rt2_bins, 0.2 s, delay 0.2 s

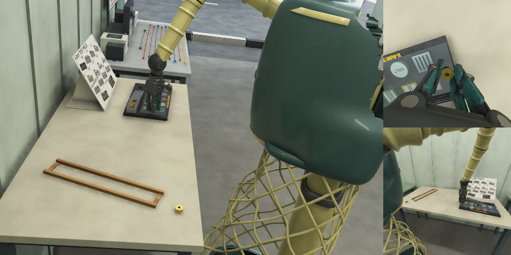R 708 -175 60, 0 0 -100, 14 99 0, 25. Base. Camera -65 1193 835, 33 -81 -48, -89 -44 13

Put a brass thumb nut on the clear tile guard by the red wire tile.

0 128 128 128 128 128 74 227 128 128 128
